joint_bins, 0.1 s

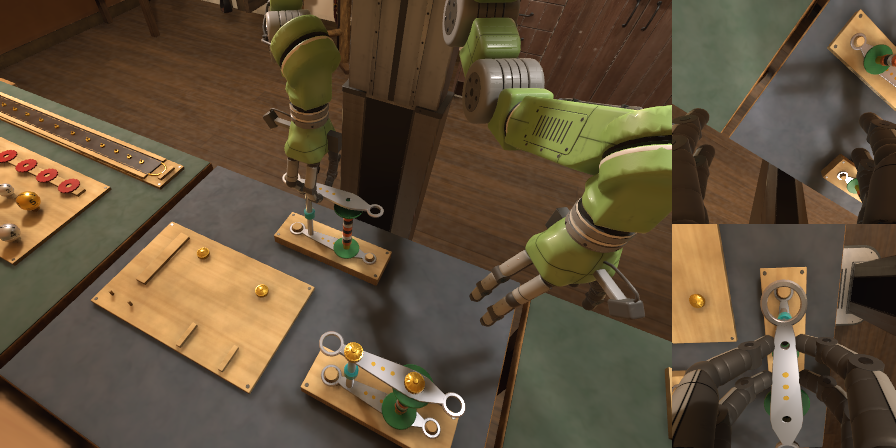R joints -37 -38 78 77 113 157 -30, 337 1 1044, 0 2 -100, -100 1 0, 14, tips 18 -14 146, 18 16 146, -18 20 146, -18 -17 146. L joints 30 -21 82 56 107 163 -157, 421 394 1081, 0 0 -100, 59 -81 0, 126, tips 18 74 147, 18 -74 147, -18 -74 147, -18 74 147. Torso joints 843. Base. Camera 768 258 1540, -57 -28 -77, -45 89 1

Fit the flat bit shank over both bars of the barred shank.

128 130 123 130 130 125 131 0 128 128 128 128 128 128 128 128 128 128 128 128 128 128 128 128 128 128 128 255 128 128 128 128 128 128 128 128 128 128 128 128 128 128 128 128
